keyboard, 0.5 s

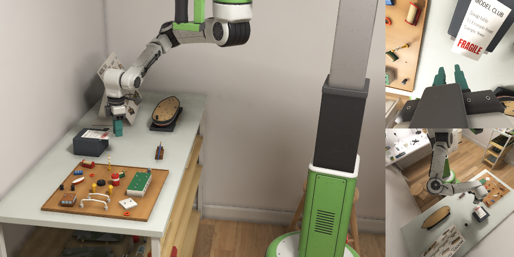R -290 745 1724, 0 100 0, -38 0 93, 25. Base. Camera 1692, 1 39 92, 100 -2 0

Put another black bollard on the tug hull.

> a58 s108
